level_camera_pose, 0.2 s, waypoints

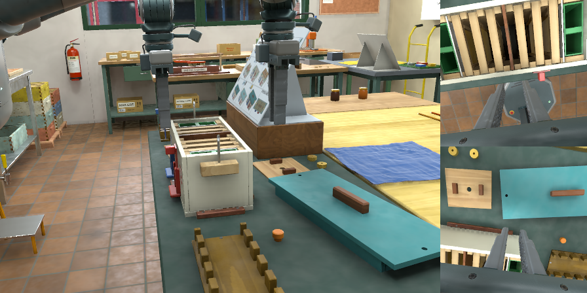R 119 205 888, 0 100 0, 19 0 -98, 22. L -138 222 958, 1 100 0, 19 -1 -98, 35. Base. Camera 393, -1 29 96, 100 3 0
R530551472500600500519500402022 L466556490501600500519499402035 B500500500

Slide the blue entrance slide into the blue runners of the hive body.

L462555506500600500519500402035
